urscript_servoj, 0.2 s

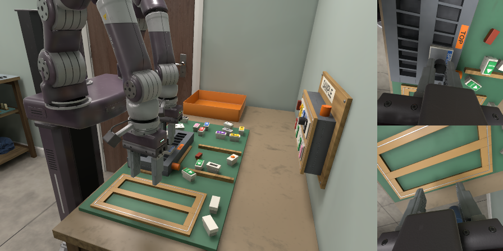R joints 19 19 27 109 -1 25 -100, 377 -300 127, -1 0 -100, 99 -15 0, 55. L joints -42 28 23 106 -1 23 133, 327 -53 101, 0 1 -100, 100 0 0, 20. Torso joints 725. Base. Camera 630 -747 481, -29 87 -40, 95 32 3
servoj([0.3317, 0.3384, 0.4696, 1.9055, -0.0164, 0.4300, -1.7368]) # right
rq_move(106) # right
servoj([-0.7401, 0.4964, 0.3988, 1.8416, -0.0117, 0.4081, 2.3176]) # left
rq_move(200) # left
set_torso([0.725])
set_base([0.000, 0.000, 0.0000])

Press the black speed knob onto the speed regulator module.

servoj([0.3299, 0.3383, 0.4701, 1.9060, -0.0165, 0.4290, -1.7350]) # right
servoj([-0.7385, 0.4935, 0.4000, 1.8449, -0.0117, 0.4067, 2.3160]) # left
rq_move(255) # left
set_base([0.000, 0.000, 0.0002])
